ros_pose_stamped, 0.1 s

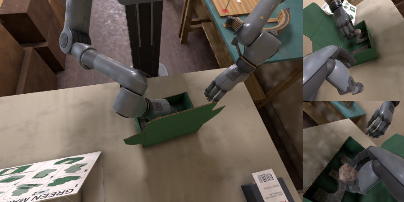R 572 -62 890, 0 0 -100, -10 99 0, 40, tips 17 17 124, 26 74 124, 6 73 124, -15 70 121. L 531 181 927, -1 0 -100, -43 90 0, 54, tips 17 -12 124, 27 -82 125, 6 -82 125, -16 -82 121. Base. Camera 827 -144 1520, -45 10 -89, 20 98 1
right_pose: {position: {x: 0.5719, y: -0.0618, z: 0.8902}, orientation: {x: -0.051, y: 0.999, z: -0.001, w: 0.001}}
right_gripper: {position: 0.0398}
right_thumb: {thumb_x: 0.0167, thumb_y: 0.0172, thumb_z: 0.1239}
right_index: {index_x: 0.0260, index_y: 0.0738, index_z: 0.1244}
right_middle: {middle_x: 0.0056, middle_y: 0.0732, middle_z: 0.1244}
right_ring: {ring_x: -0.0147, ring_y: 0.0703, ring_z: 0.1208}
left_pose: {position: {x: 0.5305, y: 0.1809, z: 0.9270}, orientation: {x: 0.222, y: -0.975, z: 0.000, w: 0.006}}
left_gripper: {position: 0.0541}
left_thumb: {thumb_x: 0.0166, thumb_y: -0.0115, thumb_z: 0.1237}
left_index: {index_x: 0.0268, index_y: -0.0820, index_z: 0.1249}
left_middle: {middle_x: 0.0056, middle_y: -0.0822, middle_z: 0.1250}
left_ring: {ring_x: -0.0157, ring_y: -0.0817, ring_z: 0.1213}
base: {forward: 0.0000, left: 0.0000, turn_left: 0.000}

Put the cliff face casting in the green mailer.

right_pose: {position: {x: 0.5740, y: -0.0607, z: 0.8561}, orientation: {x: -0.051, y: 0.999, z: -0.002, w: 0.003}}
right_gripper: {position: 0.0249}
right_thumb: {thumb_x: 0.0182, thumb_y: 0.0334, thumb_z: 0.1214}
right_index: {index_x: 0.0250, index_y: 0.0645, index_z: 0.1227}
right_middle: {middle_x: 0.0056, middle_y: 0.0680, middle_z: 0.1232}
right_ring: {ring_x: -0.0147, ring_y: 0.0690, ring_z: 0.1210}
left_pose: {position: {x: 0.5307, y: 0.1808, z: 0.9270}, orientation: {x: 0.222, y: -0.975, z: 0.000, w: 0.006}}
left_gripper: {position: 0.0543}
left_thumb: {thumb_x: 0.0166, thumb_y: -0.0116, thumb_z: 0.1237}
left_index: {index_x: 0.0270, index_y: -0.0813, index_z: 0.1249}
left_middle: {middle_x: 0.0056, middle_y: -0.0822, middle_z: 0.1249}
left_ring: {ring_x: -0.0160, ring_y: -0.0819, ring_z: 0.1213}
